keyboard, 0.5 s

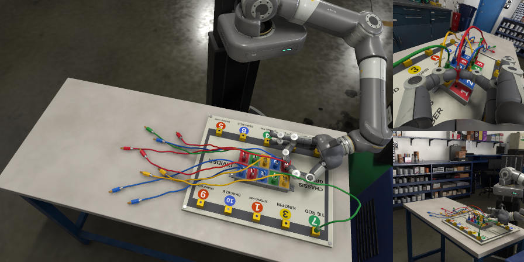R 284 837 441, -94 27 -22, -26 -16 95, 4, tips 0 -16 158, 30 103 173, 0 11 161, -30 95 177. Base. Camera 919, 0 83 56, 100 0 0

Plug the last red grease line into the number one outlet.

> d3 f15 w1 x4
